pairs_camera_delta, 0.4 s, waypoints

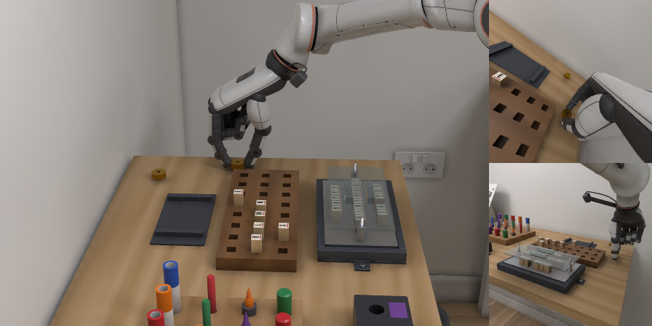R -13 -9 1410, 0 89 45, -99 -6 12, 8, tips 21 45 176, 23 87 178, 9 62 96, -14 58 86, -30 57 77. Base. Camera 642, -2 -90 -44

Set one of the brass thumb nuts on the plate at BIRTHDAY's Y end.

position x=+2 y=-56 z=-30 rotation rx=+0.1 ry=-0.5 rz=-0.2 grip=-8 thumb thumb_x=+3 thumb_y=+24 thumb_z=-8 index index_x=+3 index_y=-23 index_z=-8 middle middle_x=+0 middle_y=+0 middle_z=-6 ring ring_x=-1 ring_y=+1 ring_z=-5 little little_x=+0 little_y=+2 little_z=-4 | base forward=+0 left=+0 turn_left=+0.0
